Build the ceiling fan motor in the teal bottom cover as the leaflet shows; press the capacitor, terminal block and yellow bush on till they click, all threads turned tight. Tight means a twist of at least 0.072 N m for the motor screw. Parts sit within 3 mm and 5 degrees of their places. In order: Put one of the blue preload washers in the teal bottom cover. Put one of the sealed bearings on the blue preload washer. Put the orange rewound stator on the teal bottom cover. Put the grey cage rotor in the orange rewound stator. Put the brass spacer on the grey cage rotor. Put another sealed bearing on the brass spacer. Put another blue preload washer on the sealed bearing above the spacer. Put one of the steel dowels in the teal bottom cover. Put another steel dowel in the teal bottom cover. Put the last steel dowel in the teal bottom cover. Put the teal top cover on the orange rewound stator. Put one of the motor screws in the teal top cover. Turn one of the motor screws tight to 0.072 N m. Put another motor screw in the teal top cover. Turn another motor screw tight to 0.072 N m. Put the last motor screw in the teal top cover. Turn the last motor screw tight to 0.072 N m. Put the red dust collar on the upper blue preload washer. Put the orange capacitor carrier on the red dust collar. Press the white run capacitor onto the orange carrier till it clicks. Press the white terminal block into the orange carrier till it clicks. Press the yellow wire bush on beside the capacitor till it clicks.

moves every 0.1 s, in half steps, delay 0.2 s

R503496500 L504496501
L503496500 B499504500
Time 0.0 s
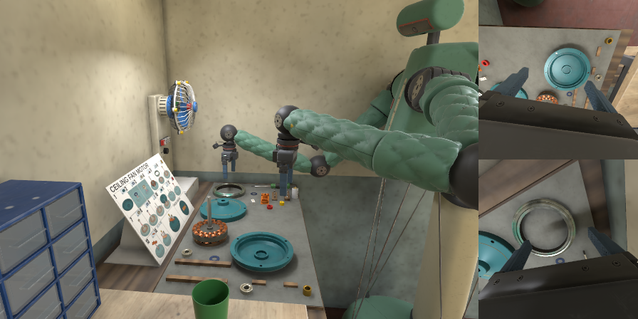C516 R487625609500600500531500595110e606613611 L537588467500600500469500405110e604540360

B497512500
B495522500
B495527500
R501496496 B495526500
B496518500
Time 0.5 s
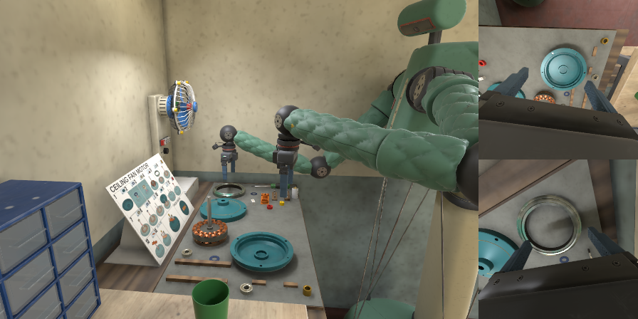C516 R486624601500600500531500595110e605613603 L537588459500600500469500405110e603538352

hold
hold
hold
hold
hold
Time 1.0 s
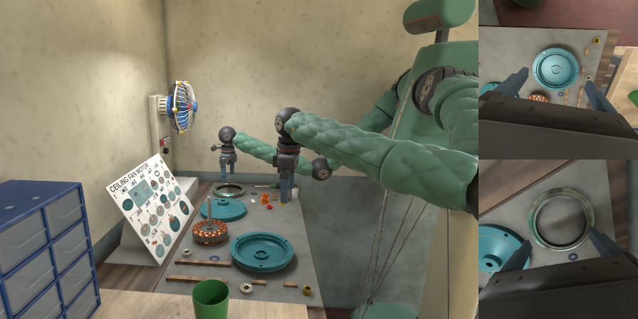C516 R486625598500600500531500595110e605613599 L536587455500600500469500405110e602541348

hold
hold
hold
hold
R503496503
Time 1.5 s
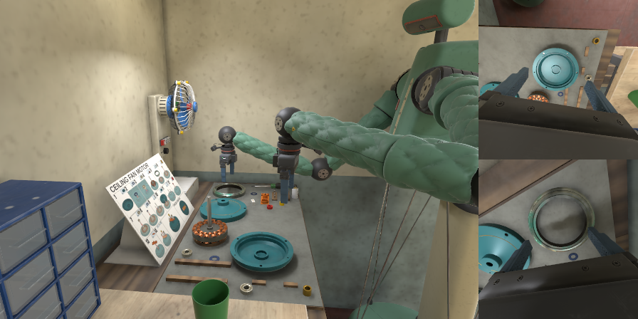C516 R486625596500600500531500595110e605613598 L536588454500600500469500405110e603539347

R504488501e492484497 L504488501e497504503
R503474500e492470497 L504476499e497490503
R503458500e490454498 L503458497e496476504
R503446500e489446497 L504446499e494472506
R503440500e487444498 L503440500e493470507
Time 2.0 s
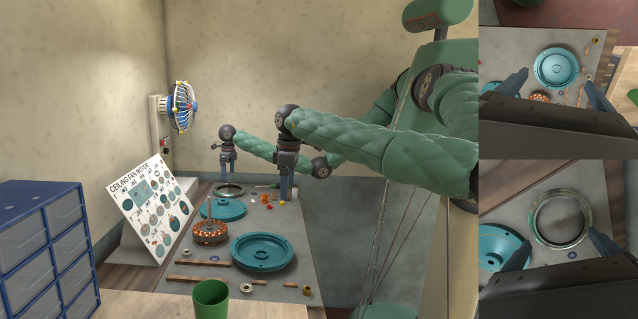C516 R486620597500600500531500595110e605609598 L536584454500600500469500405110e603535347

R501448501e489448497 L503448503e493474507
R501456501e490450498 L503454503e494476506
R501460501e492450497 L504460501e497478506
R504456501e492450497 L503458500e497476506
R504456501e492448497 L503456500e497474506
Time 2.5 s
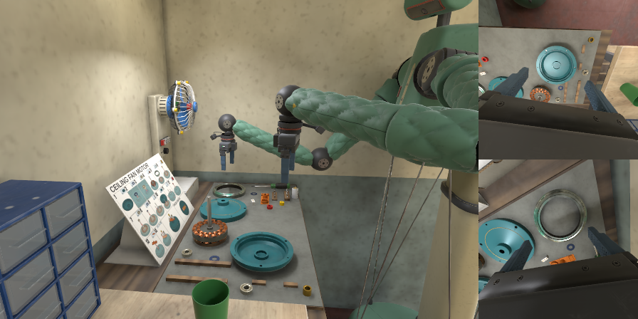C516 R486608597500600500531500595110e604598598 L536571454500600500469500405110e602524347

R504468501e494452497 L503466500e497476506
R503484500 L504484501
L504494501
hold
hold
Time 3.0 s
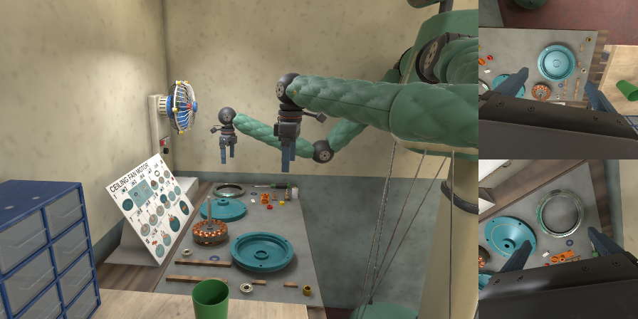C516 R486602597500600500531500595110e605591598 L536566454500600500469500405110e603517347

hold
R497498497500502503500 L500500500500502500460
R490502490497504506500 L496506501500506500460
R478508477496506510500 L486518500500512500460
R464512466494508514500 L476528501500518500460
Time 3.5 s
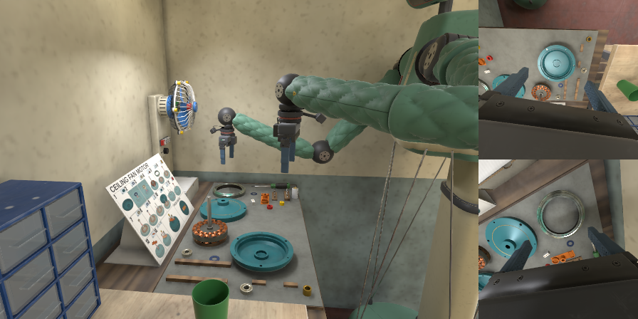C516 R484602596499600499532501595110e605591597 L535566454501600500467500405109e602518348

R452512454493512518500 L465540501500524500462
R450508451490516524500 L458552502500530500500
R461494451488518528500 L452558502500534503500
R478478457488520531500 L449562502500536503500
R500454466488520534500 L446564502499538501500
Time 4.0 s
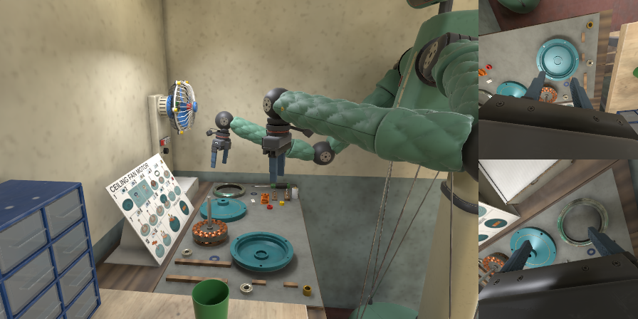C516 R474606586484598494540512591110e603590590 L527576454501600500450501414049e600527351

R521438479490520532500 L446562502499538501500
R540422489488520534500e545534492 L446564502501538501500
R548414492490520532500e548534512 L445564501501538501500
R555410496490520532500e548534503 L443566502500538503500
R557410495490520532500 L443568502499538501500
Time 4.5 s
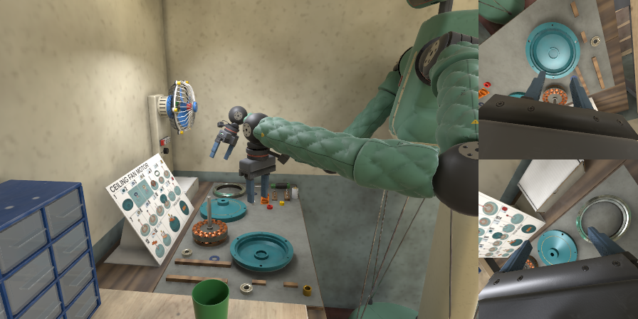C516 R478590579453588491550535579110e616600583 L511595454501600501422501438049e595541360

R554410495490520532500e543526475 L445564501499538501500
R554406495490520532500e539524509 L445564501500538500500
R555408496490520532500e534522515 L445562501500536503500
R557410498490520532500e533520490 L446564502500536503500
R559406498490520532500e531516498 L445566504500538503500
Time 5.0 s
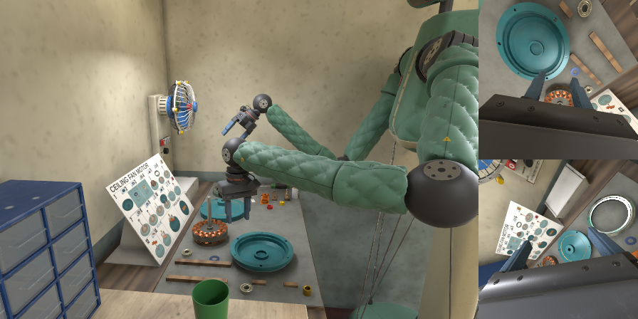C516 R492567577428569495550556566110e629609582 L496613455501600500406501467049e588551369

R559406498490520532500e527512516 L446564499500536500500
R558408499490520532500e525512503 L452564502500534500500
R557410498490520532500e518510504 L459558501500528503500
R558404496490520532500e515508513 L467552501500522503500
R559406498490520532500e513506499 L479542501499516501500
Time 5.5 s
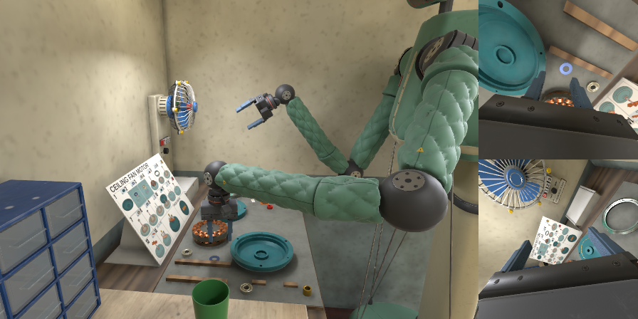C516 R506543576411546504541575552110e637613582 L482631455501600500400501497049e582559379

R558410499490518532500e510504487 L489528503
R552420499491516528500e501502510 L497516500501504501500
R545432501493514524500e496498516
R535444502494512520500e496498496 L501498501
R525462500497508514500e497498480 L500496503499500501500
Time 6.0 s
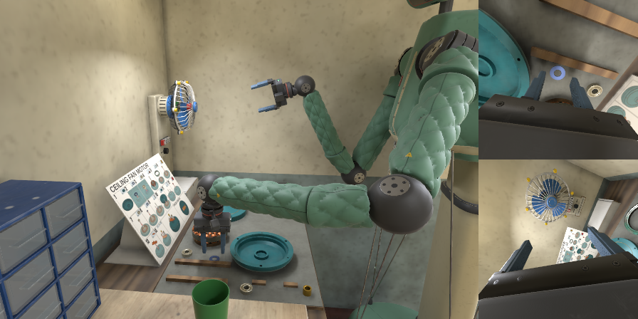C516 R518524575404525515529587541110e640614583 L479638455500600501400500505049e581561383

R517476500499506507500e496498484 L501496501
R508488500499502504500
hold
R503498503
hold
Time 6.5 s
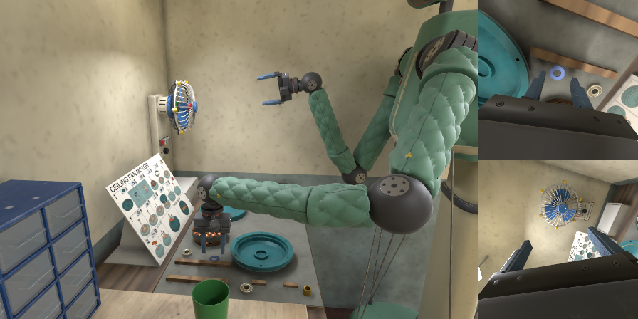C516 R523517575403517519523590537110e640614581 L479638455500600500400500506049e581562383

hold
hold
R504496501 L503494500
R507494501 L506492500
hold
hold
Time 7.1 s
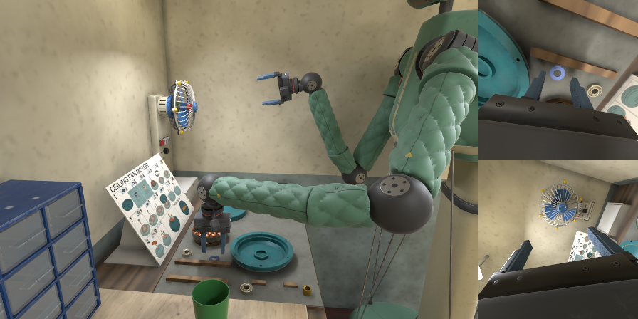C516 R523517575403517519523590537110e641614581 L479638455500600500400500505049e581561382

hold
L501500501
L501504501
L504512501
L504518501
L506522503
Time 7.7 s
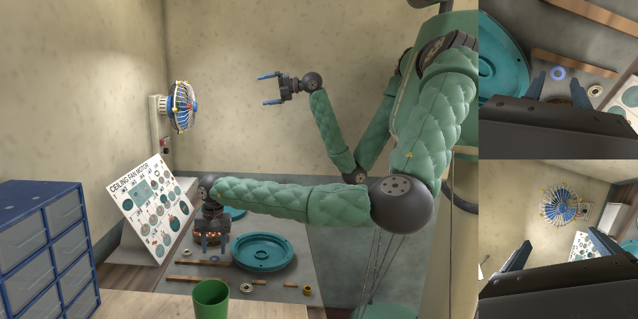C516 R523517575403517519523590537110e641614581 L479639455500600500400500505049e581562382

L504520501
L504514501
L503508500
hold
hold
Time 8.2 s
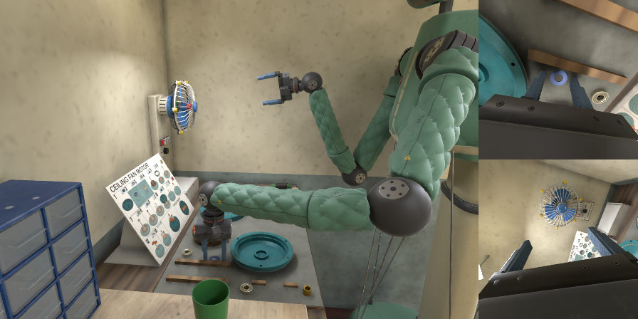C516 R523517575403517519523590537110e641614581 L479644455500600500400500505049e581564384

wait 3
L503496503500500500460
L503496503500500500460
L503496500500500500460
L503496500500500500490
L503496500500500500490
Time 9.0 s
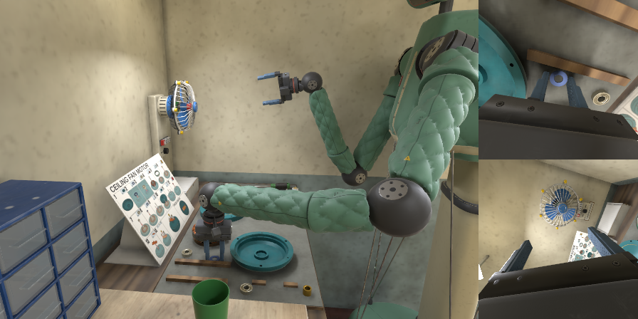C516 R523517575403517519523590537110e641614581 L479645455500600500400500506032e581564384

L503496503500500500490
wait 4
L503496500
hold
hold
hold
L501490501
L501482501
L504472501
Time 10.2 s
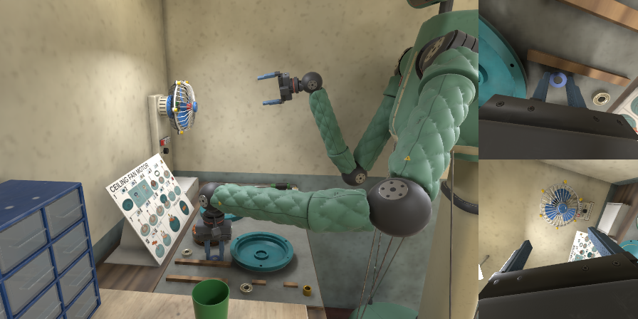C516 R523517575403517519523590537110e641614581 L479644455500600500400500506032e581564384

L507466501
L517460500
L530456502
L549460505
L565468506
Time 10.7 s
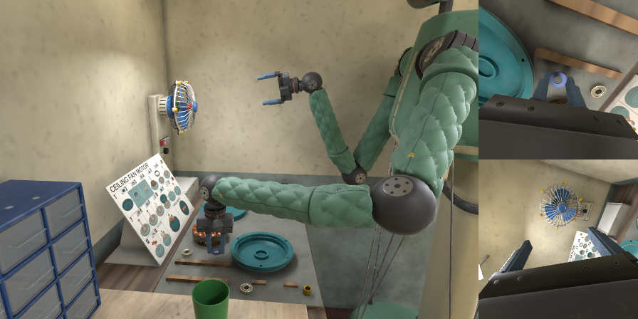C516 R523517575403517519523590537110e641614581 L482636455500600500400500505032e582560380

L583480508
L597490508
L599500510
L595506508
L582510507
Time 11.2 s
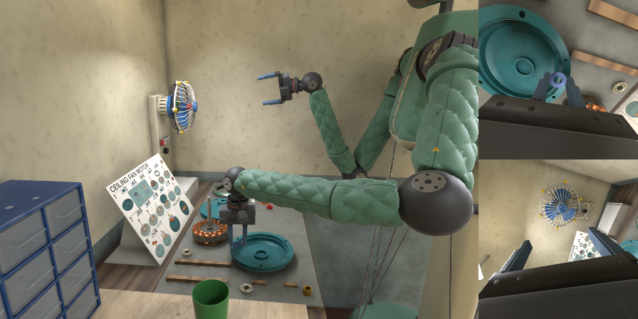C516 R523517575403516519523590537110e641614581 L501632457500600500400500506032e589556371

L562508506
L544506505
L528502503
L514500503
L506498503
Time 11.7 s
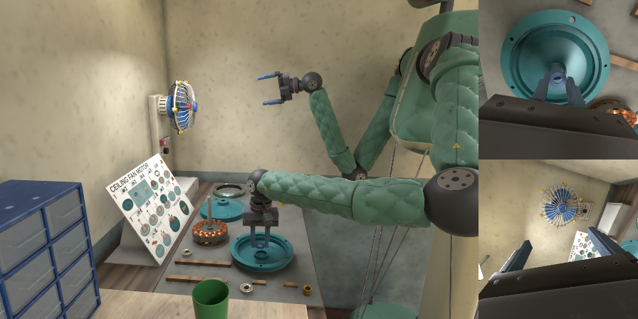C516 R523517575403516519523590537110e641614582 L517635458500600500400500505032e597552365

hold
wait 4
L503498500
L503500500
L501504499
L501510499
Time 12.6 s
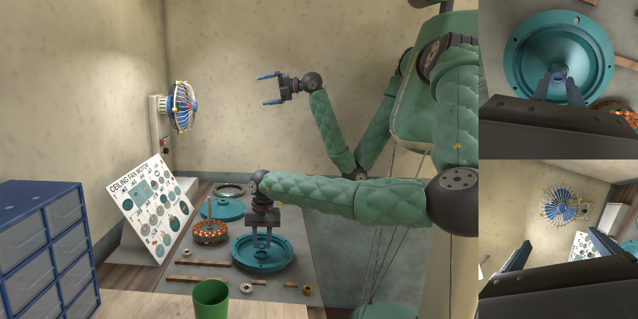C516 R523517575403516519523590537110e641614582 L518635458500600500400500506032e597552364

L503514500
L503516500
L500514500
L500514500
L503508500
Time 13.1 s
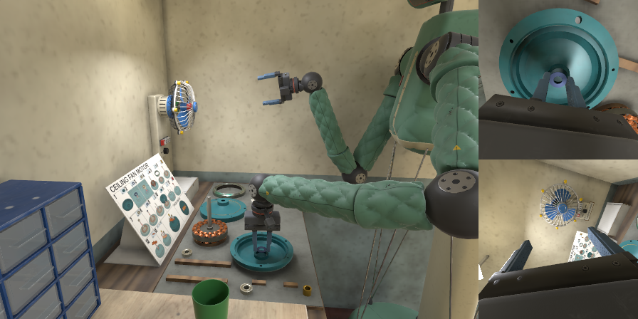C516 R523517575403517519523590537110e641614582 L518639458500600500400500506032e598554365

L504504501
hold
hold
hold
hold
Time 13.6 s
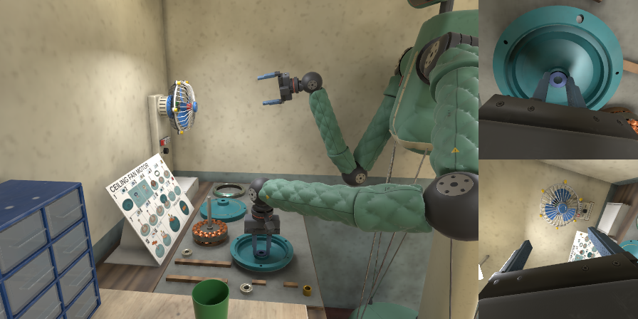C516 R523517575403516519523590537110e641614582 L518641458500600500400500506032e598555365

hold
L501498501500500500510
L503498500500500500508
hold
hold
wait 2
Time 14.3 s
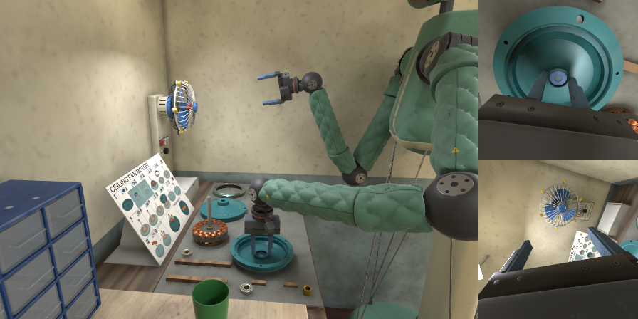C516 R523517575403517519523590537110e641614582 L518641458500600500400500506040e598555365

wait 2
L501492501500500500510
L501486501
L500480497
L500476492500504500500
L495472477500510500500
L489470463500516500500
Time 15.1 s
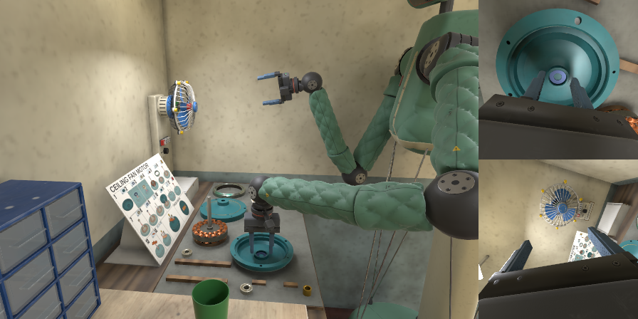C516 R523517575403517519523590537110e640614582 L517639457500600500400500506050e598554365

L482472442500522500500
L478476426500526500500
L474482416500532500500
L473488409500536500500
R503498503 L473496409499534501500
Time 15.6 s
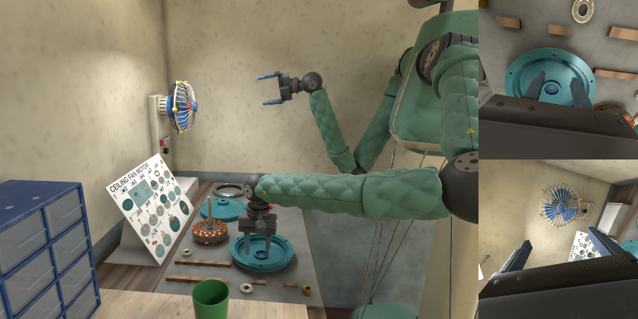C516 R523517575403516519523590537110e641614582 L512633441501600500404500527050e599541357

L474500413499532501500
L480504430500526500500
L484504446500522500500
L491504462500514500500
L495502477499508501500
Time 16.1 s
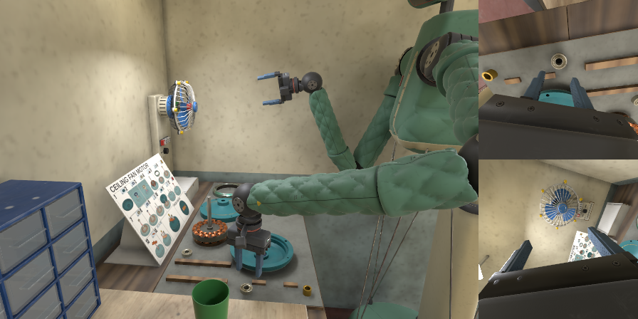C516 R523517575403516519523590537110e641614582 L505634421501600500414500551050e600532353

L499500490499504501500
hold
hold
hold
hold
L503500500
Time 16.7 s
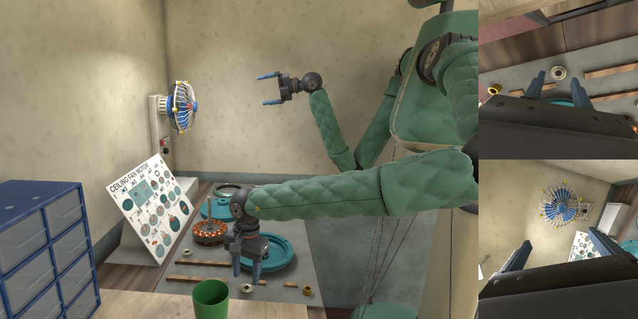C516 R523517575403517519523590537110e641614582 L504635418500600500416500555050e601531352

L504504501
L503514503
L503520503
L503526503
L503524503
L501518504
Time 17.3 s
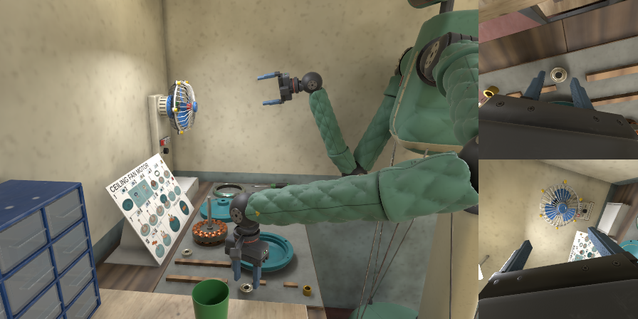C516 R523517575403517519523590537110e641614582 L504639418500600500416500555050e601533353

L503508503
L501502501
L503498500
hold
hold
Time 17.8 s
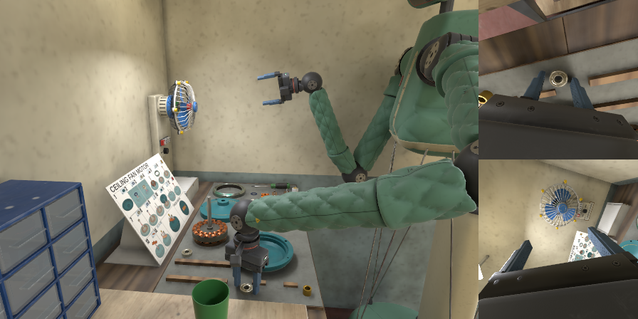C516 R523517575403516519523590537110e641614582 L504643419500600500416500555050e600536354

hold
L501496501500500500460
L501496501500500500460
L501496501500500500460
L503496500501500501466
hold
L504496501500500500500
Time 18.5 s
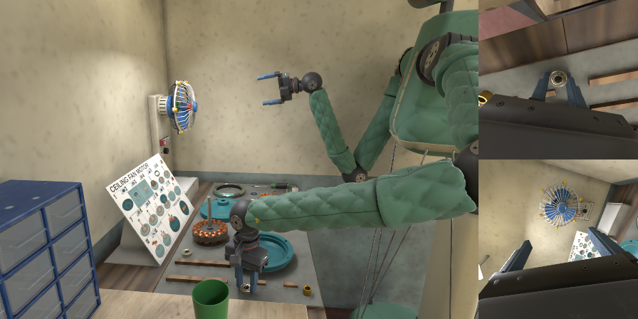C516 R523517575403517519523590537110e641614582 L504643419500600500416500555034e601536354

hold
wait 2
L501492501
L501486501
L504480504
L506474511
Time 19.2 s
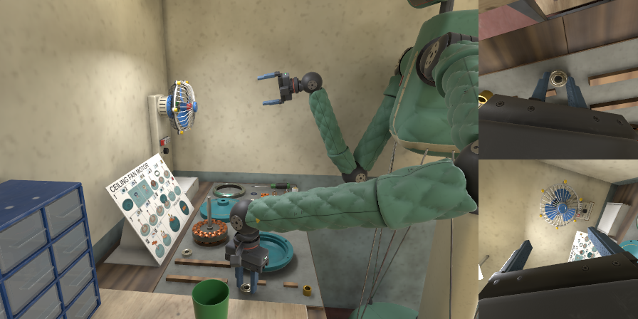C516 R523517575403517519523590537110e641614582 L504643419500600500416500555034e601536354

L510464524
L515458538
L522458557
L527464571
L530472585
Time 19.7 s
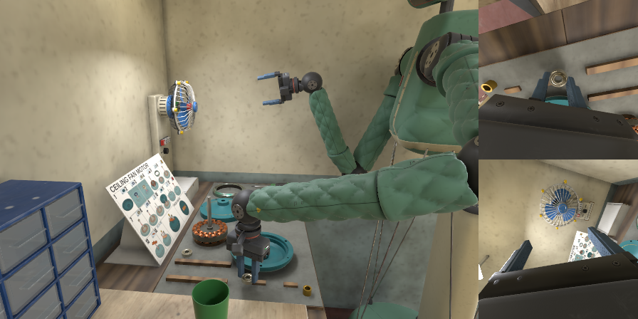C516 R523517575403516519523590537110e641614582 L506635424500600500416500555034e600533353

L533482594
L534494595
L533502591
L529506578
L522506560
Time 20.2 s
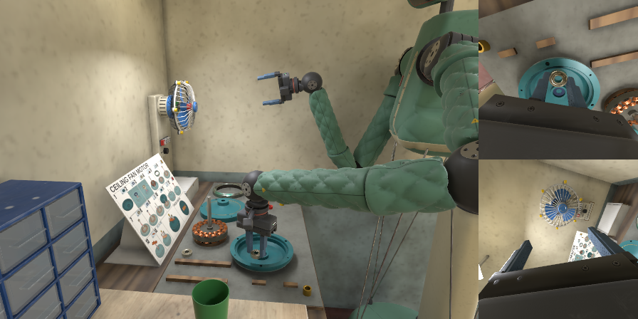C516 R523517575403517519523590537110e641614582 L514631446500600500416500554034e597543359

L515504541
L512502524
L507498510
L504498504
L501496501
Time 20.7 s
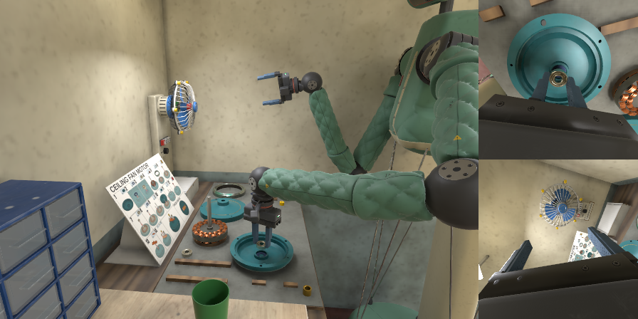C516 R523517575403517519523590537110e641614581 L518633458500600500416500554034e596548363

hold
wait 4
L501498501
L501502501
L501506501
L501510501
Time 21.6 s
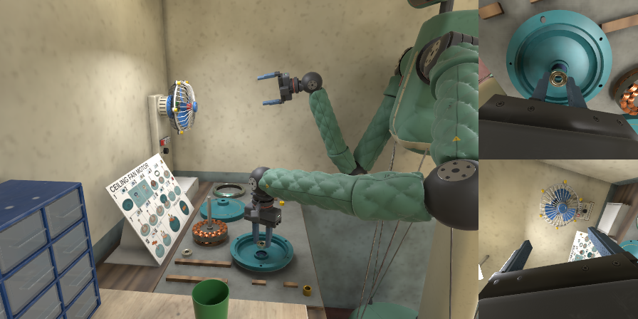C516 R523517575403516519523590537110e641614582 L518633458500600500416500555034e595549363

L501516501
L501520501
L503522500
L503522500
L501520501
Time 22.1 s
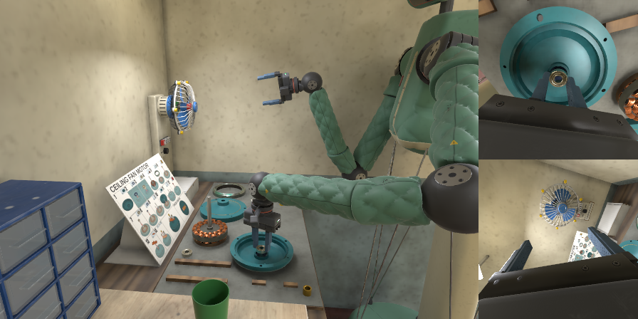C516 R523517575403517519523590537110e641614582 L518639458500600500416500555034e596551364

L503518503
L503520500
L503526500
hold
L503514500
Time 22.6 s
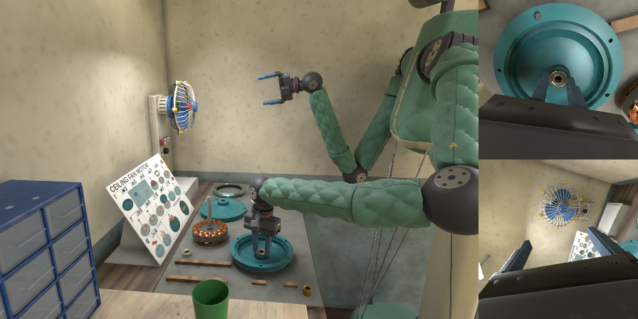C516 R523517575403516519523590537110e641614582 L518641458500600500416500555034e596553365

L503510500
L503506500
L504502501
L504498501
hold
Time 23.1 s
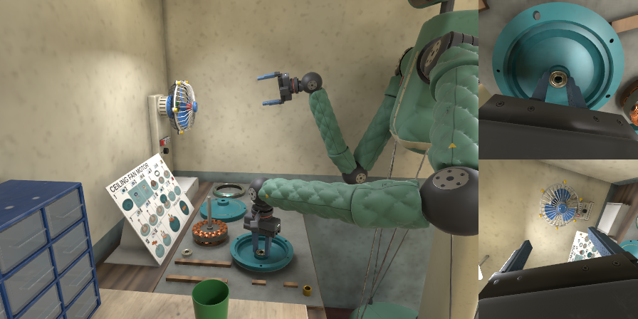C516 R523517575403517519523590537110e640614581 L518642458500600500416500555034e596553365

hold
hold
hold
hold
L503498500500500500510
L503498500500500500509
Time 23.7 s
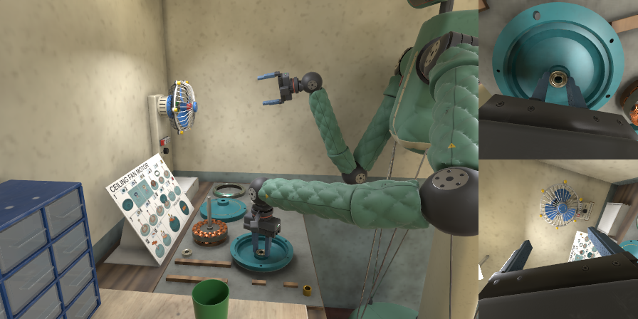C516 R523517575403517519523590537110e640614582 L518642458500600500416500555033e596553365

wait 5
L503498503
hold
hold
L500492503
L499484504500498500500
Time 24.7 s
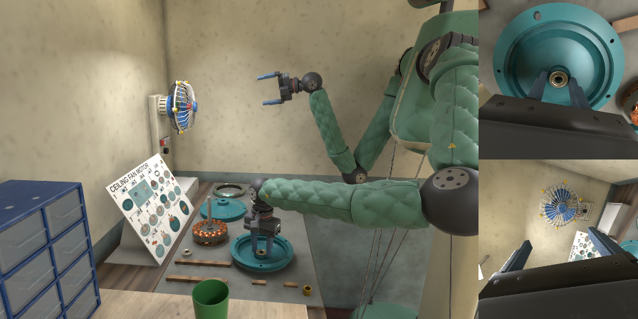C516 R523517575403517519523590537110e641614582 L518641458500600500416500555042e596553365

L491470508500494500500
L483458514500490500500
L470446524500486500500
L461440529500480500500
L447432535500474500500
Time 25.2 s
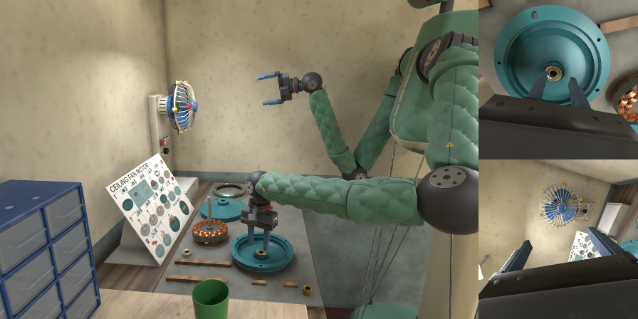C516 R523517575403516519523590537110e641614582 L515636460500600500414500550042e594552366

L439430540500470500500
L434430544500468500500
L437432545500468500500
L437432545500468500500
L436432543499468501500
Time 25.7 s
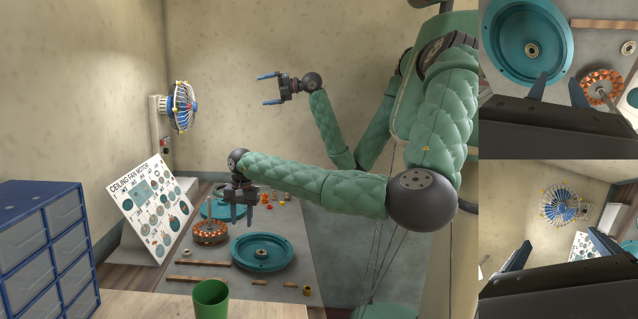C516 R523517575403517519523590537110e640614581 L498617471500600500403500525042e583557377

L433434546499466501500
L434442544500466500500
L437450545500468500500
L442460540499472501500
L452470533500476503500
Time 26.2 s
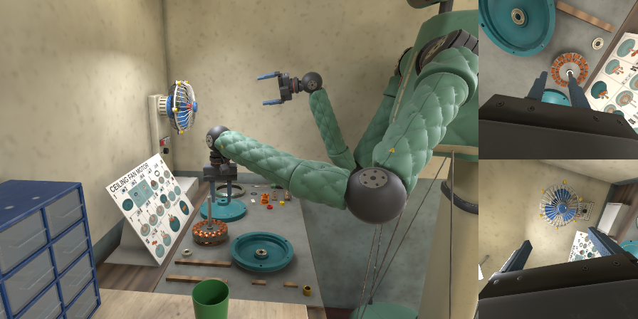C516 R523517575403517519523590537110e641614581 L481603482501600500400501496042e569561393

L460478528501480501500
L476488518500486500500
L484490513499490501500
hold
hold
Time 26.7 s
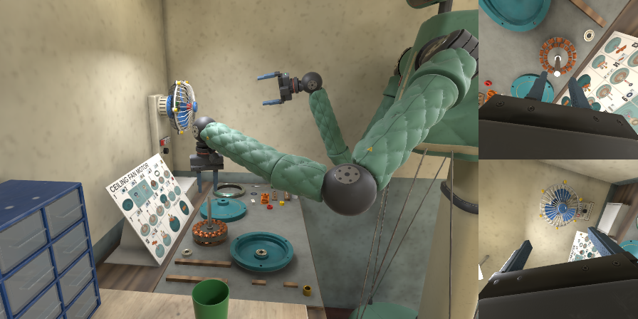C516 R523517575403517519523590537110e641614581 L471598488500600500402500480042e563562403

hold
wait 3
L504498501
L507500501
L508502500
L510506499
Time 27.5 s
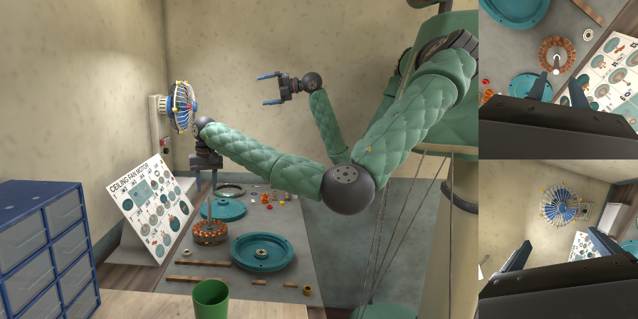C516 R523517575403517519523590537110e641614581 L471599489500600500402500479042e563562403

L508512500
L506522500
L504532501
L504540501
L504540501
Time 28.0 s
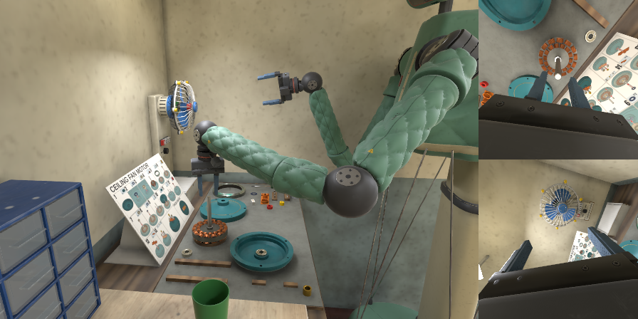C516 R523517575403517519523590537110e641614581 L472604488500600500402500479042e564563402

L503532500
L503522500
L501512501
hold
L503498500
